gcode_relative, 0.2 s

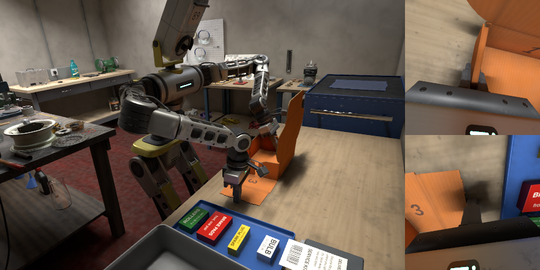R 445 -215 12, -3 0 -100, 9 -100 0, 0. L 453 187 27, 48 1 -88, 1 -100 0, 9. Base. Camera 743 -816 508, -53 76 -37, 83 55 -6

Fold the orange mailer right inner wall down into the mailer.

T1 G91 G1 X-0.2 Y5.2 Z0.5 A-0.2 B-0.2 C0.0 S0.0
T2 G91 G1 X0.0 Y0.0 Z0.0 A0.0 B0.0 C0.0 S6.1
